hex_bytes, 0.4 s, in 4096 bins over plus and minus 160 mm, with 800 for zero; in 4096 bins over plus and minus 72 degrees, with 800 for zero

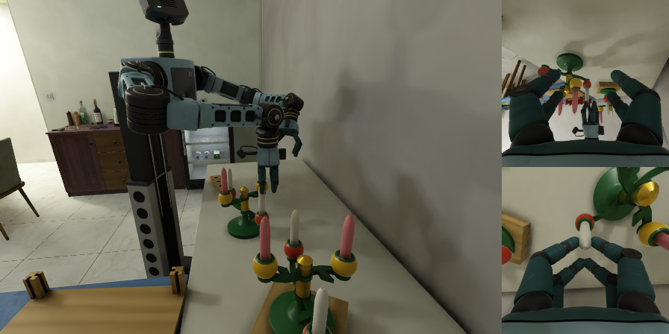R 45 326 686, 0 100 -1, -3 1 100, 12, tips 19 -14 130, 19 14 131, -19 4 131, -19 -7 131. L 132 297 967, -22 82 -53, 92 -1 -39, 70, tips 18 43 131, 19 -43 131, -19 -43 131, -19 43 131. Base. Camera 532, -1 35 94, 100 2 0

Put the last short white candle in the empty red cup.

7FD7FD8958038007FEFFF8008008008008008008008008008008008008008008008008008005ED800800800800800800800800800800800800800800800
